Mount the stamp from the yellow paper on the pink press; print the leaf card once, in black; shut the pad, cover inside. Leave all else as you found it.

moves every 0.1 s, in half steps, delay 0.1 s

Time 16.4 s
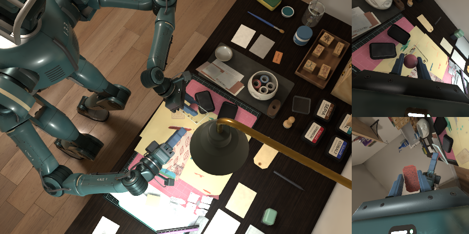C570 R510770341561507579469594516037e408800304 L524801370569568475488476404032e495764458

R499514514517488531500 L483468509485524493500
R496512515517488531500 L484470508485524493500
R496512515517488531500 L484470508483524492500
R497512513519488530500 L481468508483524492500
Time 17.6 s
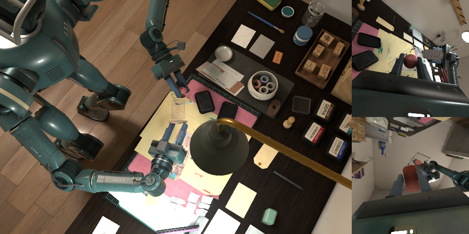C570 R508778350533505594414542528037e418795308 L512780375550537422438453438032e488765493

R497510513519490530500 L480466510483524492500
R497510513518490529500 L480468510485524493500
R497512513517488531500 L481472508485522493500
R499506514516488528500 L482478504485520493500
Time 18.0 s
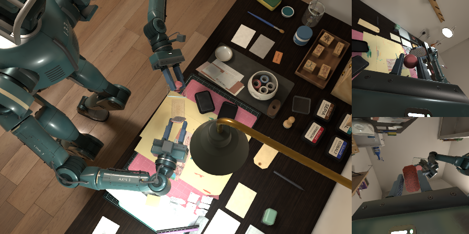C570 R507780352524499597404517524037e421795310 L508773377536525410425450456032e484764501

R501494524513492523500 L483492492488518496500
R504482531509494515500 L487504485492514497500
R504484524505498507500 L490506487
hold
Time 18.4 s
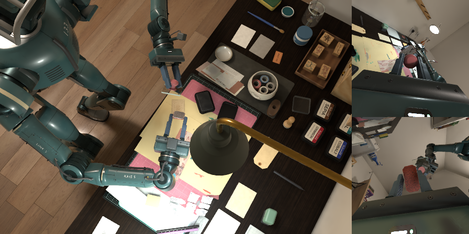C570 R507779357518493598402498518037e424794313 L504771376525515404419450471032e483765503

hold
R500500500500500500500
R500500500
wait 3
L516500477
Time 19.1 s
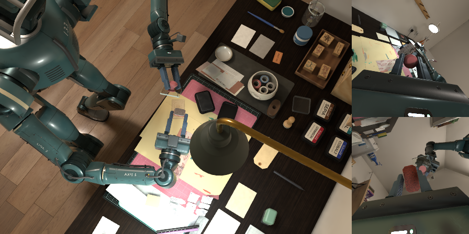C570 R508778358518492598402497518037e424794314 L504771375524515404418450471032e483765502

L530500455e526494457
L536500444e530492442
L534500448e526496444
L521508458e519504456
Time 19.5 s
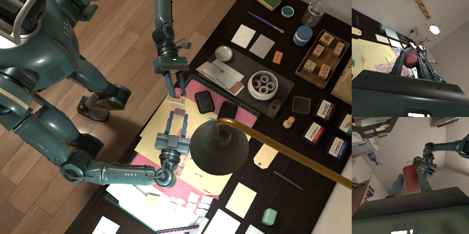C570 R508778358518492598402497518037e424794314 L509771368524515404418450471032e487764495

L510514467e512514469
L501518476e506532477
L497518478e503538477
L498512486
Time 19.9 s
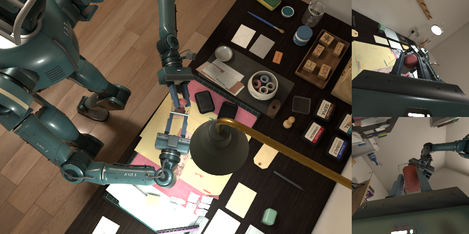C570 R508778358518493598402497518037e424794314 L512774360524515404418450471032e490767487

hold
hold
R499498504500498500515 L498502499
hold
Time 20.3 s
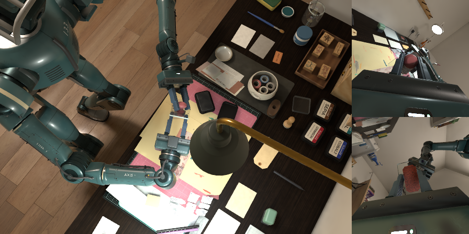C570 R508779358518493598402497518037e424794314 L511775358524515404418450471032e490770485

R500498503500500500500
hold
R500500500 L498500499
R495512483497502495500 L501496511503500500500
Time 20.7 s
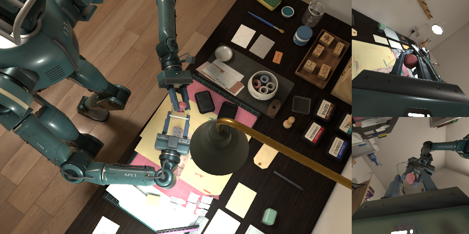C570 R508779358518493598402497518052e424794314 L511775358525515404418450471032e490771485

R490522467493506489500 L504492524506498499500
R489516466488510483500 L508494535510496500500
R490504474483514479500e470516479 L510500539513494500500
R489496479481516475500 L510514539518490499500
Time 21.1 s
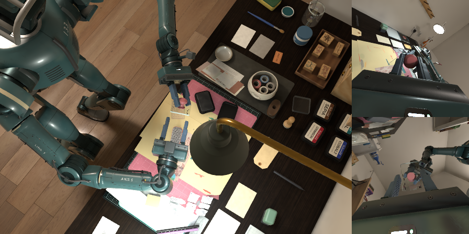C570 R506781353522496598403505522052e420795311 L512775362526519405419451468032e489766489

R489494479481516475500 L511528534523488500500
R490494480481514475500 L509534530526488500500
R490496480481514475500 L511538531526488500500e497476510
R490496477481514475500 L510536533524488501500
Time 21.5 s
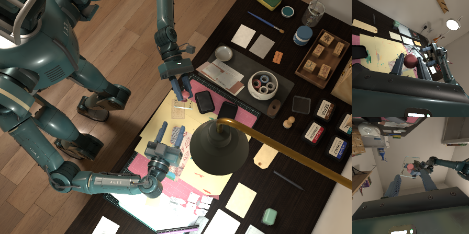C570 R504780348533505594409526531052e413798306 L515779370533533412422458454032e488761493

R490494477480516474500 L511536534524488501500
R490492480480516474500 L511536534527488501500
R489492479481516475500 L510534536527488501500
R490494477481514475500 L508534535526488500500
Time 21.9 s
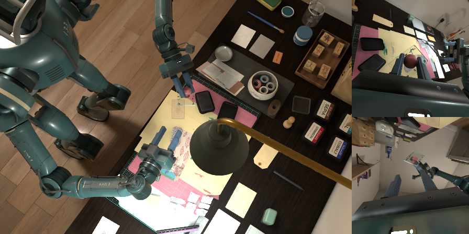C570 R502779344545511589420548535052e406799302 L517787378540549423427467441032e487757494

R490494477481514475500 L510534533526488500500
R492492478481514475500 L511534534526488500500
R490492477483514474500 L510534536526488500500e502490494
R490492477483516474500 L510534536524488501500e503488490
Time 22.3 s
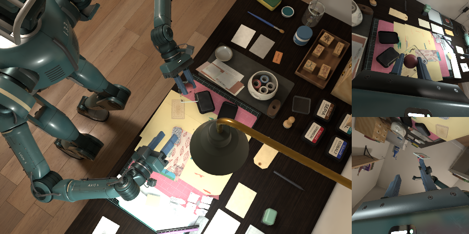C570 R500778339557513581434567535052e399800299 L519795385546563437432480429032e488756494

R490492477481516475500 L510534533524486501500e505492487
R490490477481514475500 L512532530523488500500e505494487
R489492479481514475500 L513536525521490499500e506498489
R491494483483512479500 L516538515516492500500e508504481
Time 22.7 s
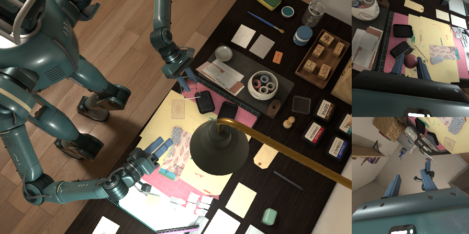C570 R497776334568511572453582532052e392802297 L521802392551573454439493421032e488754492

R494492485488510483500 L516536505510494500500
R496496492495506491500 L512524501506498499500
hold
R500500500 L500498500500500500500
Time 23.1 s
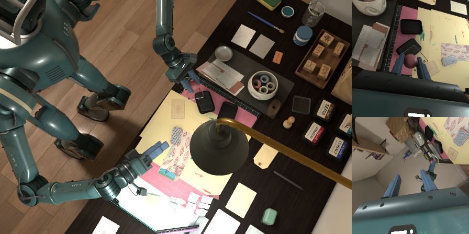C570 R496775331575509566466590527052e387804296 L524809394553576463442500418032e490755489

hold
hold
hold
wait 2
L478502473500510500500
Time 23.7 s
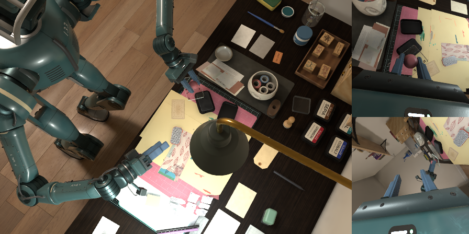C570 R496775331575509566466590527052e387804296 L524809394553576463442500418032e490755489

L455506444500522500500
L440508427500530500500
L435506421500534500500e514498453
L433506420500534500500e514496447
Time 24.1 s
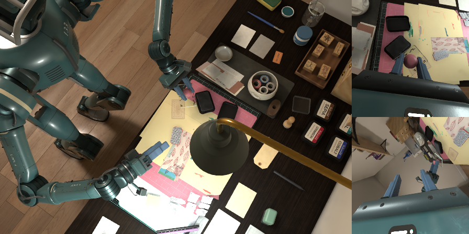C570 R496775331575509566466590527052e387804296 L516810385547576456432500427032e492756483

L433506420500534500500e512496443
L442506432500528500500
L455504447500522500500
L475502470500512500500
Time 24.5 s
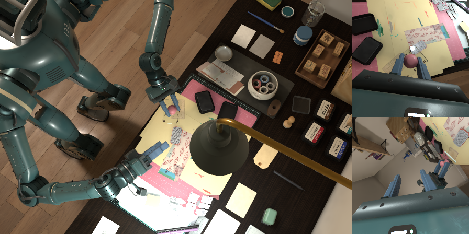C570 R496775331575509566466590527052e388804296 L504811370537576447418500443032e494756471

L490500490
hold
hold
hold
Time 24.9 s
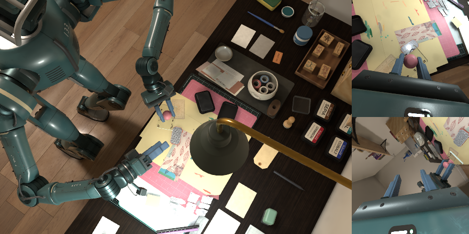C570 R496775331575509566466590527052e388804296 L499811364533576444414500449032e495756467

hold
hold
L502502501
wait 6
L514510478500502500500
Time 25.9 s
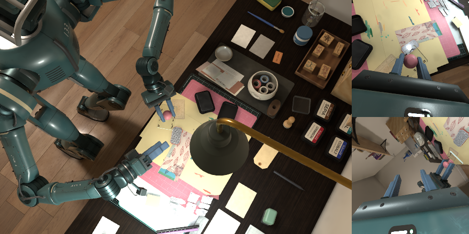C570 R496775331575509566466590527052e388804296 L499812365533576444414500449032e495756468

L530522455
L537530443500502500500
L536530444
L526534460498502499500
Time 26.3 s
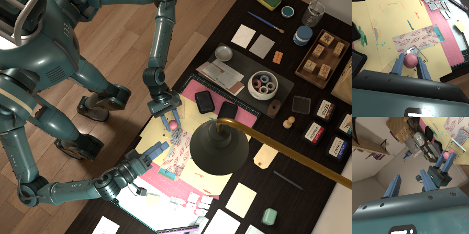C570 R496775331575509566466590527052e388804296 L506817355532577444413500450032e495759461

L516536477
L506534492e499514489
L500528497
L499520502
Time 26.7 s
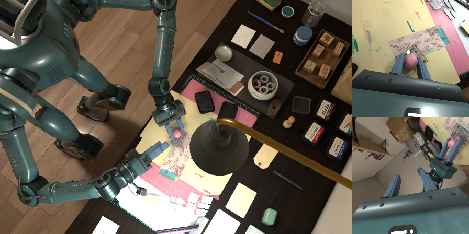C570 R496775331575509566466590527052e388804296 L509823351532575443413500451032e494763455

hold
hold
L499486504
L501456511502498504500
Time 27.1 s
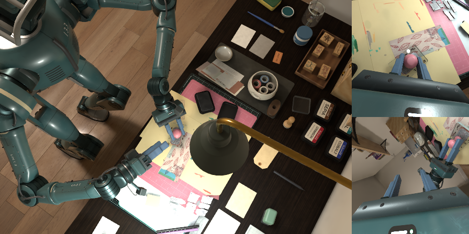C570 R496775331575509566466590527052e387804296 L508823351533575443413501451032e494763455

L513438538502490501500
L520448572500480500500e500464561
L525466591500474500500
L529476596500472500500
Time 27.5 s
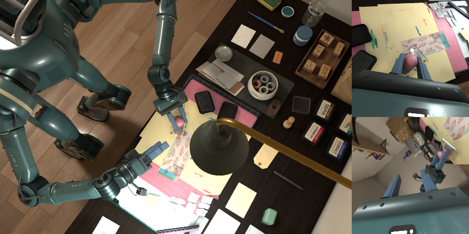C570 R496775331575509566466590527052e388805296 L511812362538576447418500443032e495757462

L530478597500472500500
L531480600500472500500e485488574
L528480601500472500500e481486576
L528484593502474501500e479492565
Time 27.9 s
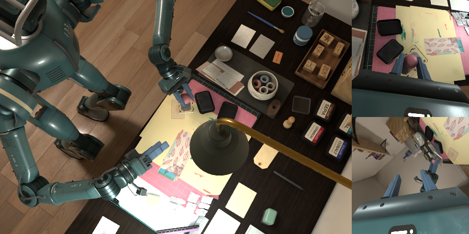C570 R496775331575509566466590527052e388805296 L518808383548576456432500427032e493755479

L531502567502478501500e485502544
L532518538500486500500
L520518516500492500500
hold
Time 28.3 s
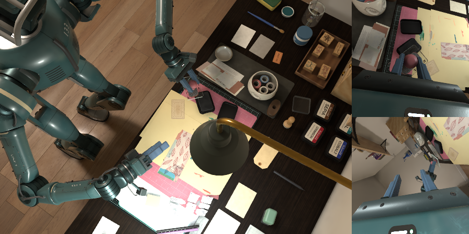C570 R496775331575509566466590527052e387804296 L524809395553576463442500418032e489755489

hold
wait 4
L500498497
hold
L500500500
